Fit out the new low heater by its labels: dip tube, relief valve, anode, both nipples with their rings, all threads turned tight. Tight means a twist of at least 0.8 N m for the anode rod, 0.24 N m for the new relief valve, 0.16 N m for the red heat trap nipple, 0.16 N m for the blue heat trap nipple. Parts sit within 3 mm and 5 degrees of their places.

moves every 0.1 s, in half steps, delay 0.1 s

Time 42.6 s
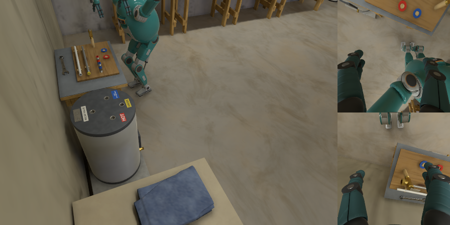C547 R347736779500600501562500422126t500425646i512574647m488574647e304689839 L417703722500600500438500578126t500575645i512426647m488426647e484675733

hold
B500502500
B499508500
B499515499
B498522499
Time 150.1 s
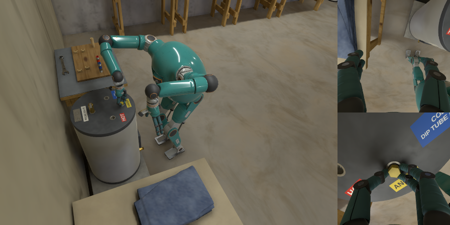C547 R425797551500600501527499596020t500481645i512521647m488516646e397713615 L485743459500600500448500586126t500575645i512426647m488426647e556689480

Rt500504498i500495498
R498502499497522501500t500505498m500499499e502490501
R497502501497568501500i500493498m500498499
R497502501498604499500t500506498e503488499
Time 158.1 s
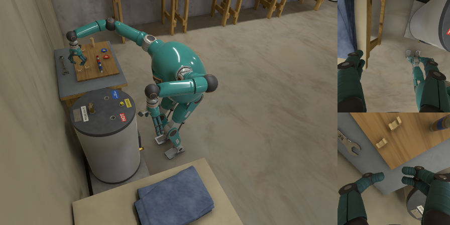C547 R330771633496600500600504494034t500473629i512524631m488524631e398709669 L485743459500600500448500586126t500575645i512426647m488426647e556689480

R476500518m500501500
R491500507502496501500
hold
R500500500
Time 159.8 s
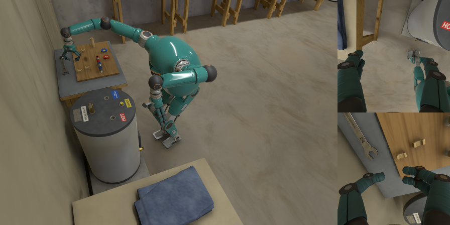C547 R317771644496600500600504508034t500474630i512525631m488525631e384710681 L489743480500600500442500581126t500575645i512426647m488426647e558689507

B490464517
B491463518
B491464517
B491465516
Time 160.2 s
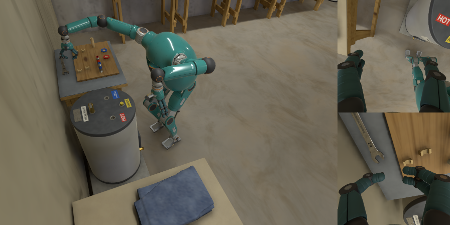C547 R310771649496600499599504513034t500474630i512525631m488525631e375710690 L490743495500600500437500578126t500575645i512426647m488426647e558689526

B491467515
B492470515
B493473513
B494476511
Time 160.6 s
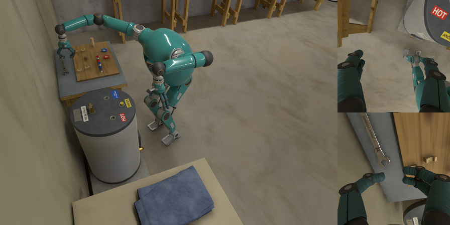C547 R305771653496600499598504517034t500474630i512525631m488525631e367710697 L491743506500600500434500575126t500575645i512426647m488426647e558689541

B494480510
B495484508
B497488506
B498493503
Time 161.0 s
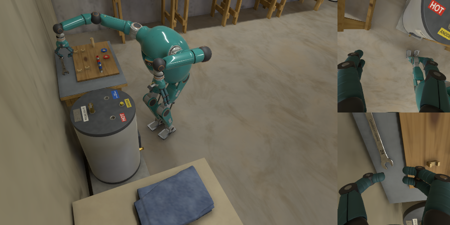C547 R301771655496600499598504520034t500474630i512525631m488525631e363710701 L492743514500600500432500573126t500575645i512426647m488426647e557689549

B499497501
B499497502
B496493504
B493487507
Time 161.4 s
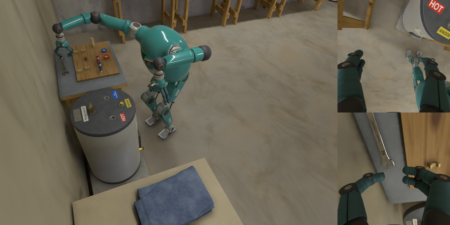C547 R301771655496600499598504521034t500474630i512525631m488525631e362710702 L492744515500600500431500573126t500575645i512426647m488426647e557689552

B490481510
B488477513
B486473515
B484470516
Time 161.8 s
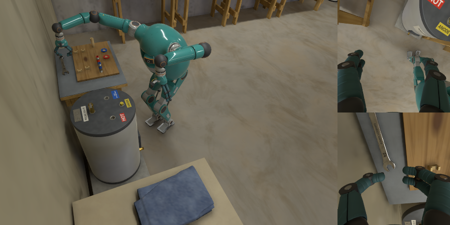C547 R298771658496600499597504524034t500474630i512525631m488525631e358710707 L494743525500600500429500571126t500575645i512426647m488426647e559689565

B483467518
B482466519
B481464520
B481464520
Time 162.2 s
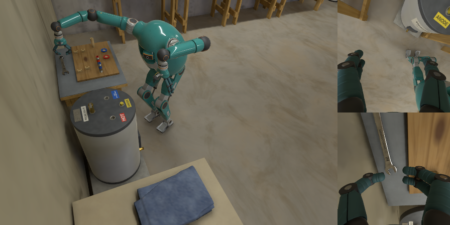C547 R294771663496600499596504529034t500474630i512525631m488525631e351710715 L498743541500600500425500567126t500575645i512426647m488426647e560689585

B481464520
B482465519
B483467518
B484469517
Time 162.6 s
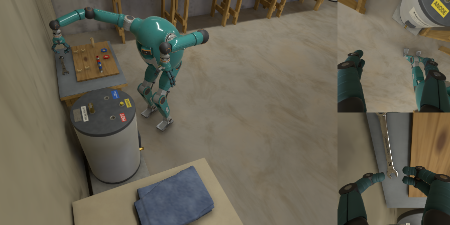C547 R290771668496600499594504535034t500474630i512525631m488525631e343710724 L500743558500600500421500562126t500575645i512426647m488426647e559689606

B485472516
B487476514
B490481511
B492485508
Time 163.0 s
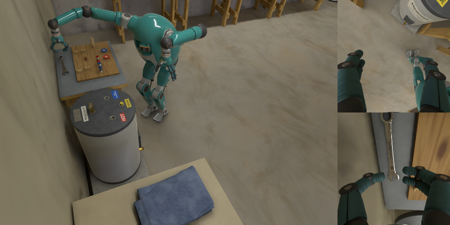C547 R286771672496600498592504539034t500474630i512525631m488525631e338710729 L501743573500600500418500558126t500575645i512426647m488426647e559689620

B495490505
B497495503
hold
hold
